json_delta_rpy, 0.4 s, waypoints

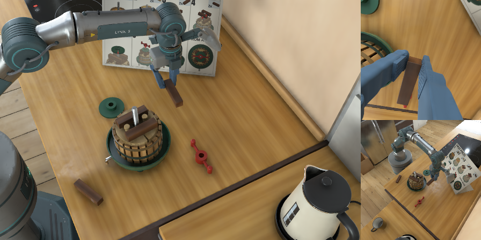R 707 50 148, 0 0 -100, 98 18 0, 23. Base. Camera 520 -807 1166, 14 56 -81, 97 -24 1

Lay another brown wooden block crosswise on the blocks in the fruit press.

{"arm": {"position": {"x": -113.3, "y": -39.2, "z": 102.9}, "rotation": {"roll": 0.2, "pitch": 0.6, "yaw": 4.7}, "grip": 0.00}, "base": {"forward": 0.1, "left": -0.1, "turn_left": 0.0}}
